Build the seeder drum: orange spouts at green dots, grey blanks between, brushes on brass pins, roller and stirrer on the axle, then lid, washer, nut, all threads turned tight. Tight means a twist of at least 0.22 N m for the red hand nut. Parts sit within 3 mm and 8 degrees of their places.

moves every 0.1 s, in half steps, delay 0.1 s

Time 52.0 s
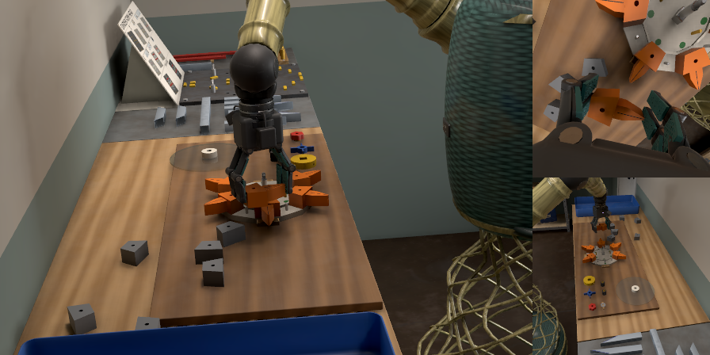C521 R491648619500600499590501544080e520535719

R491498630502432500500e485524642
R491502630502432498500e492528637
R489500630502430498500e500532636
R489502630502430498500e508536636
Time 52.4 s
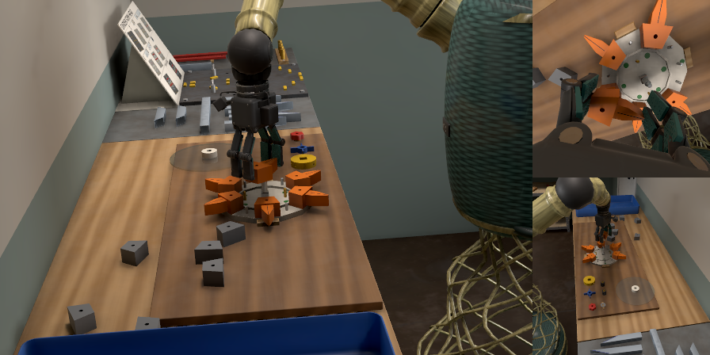C521 R489647647500600499556501583080e517539749

R489502628502432500500e515538631
R491510616502438500500e518540615
R493522598502448498500e516540592
R493542574504460499500e505540564
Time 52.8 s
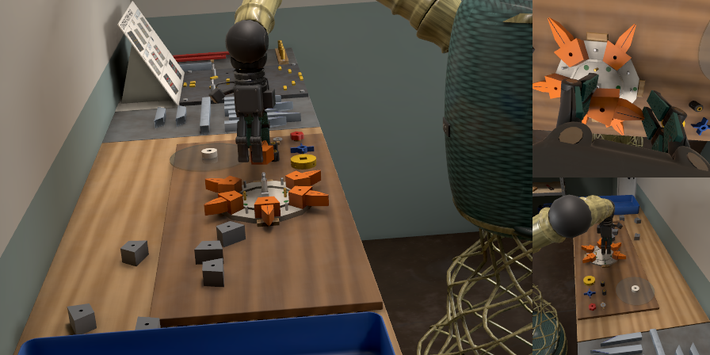C521 R487649673501600499512501599080e520547778

R495554550502474500500e497536538
R498548524502486500500e493524515
R501532508e493514505
R502514500
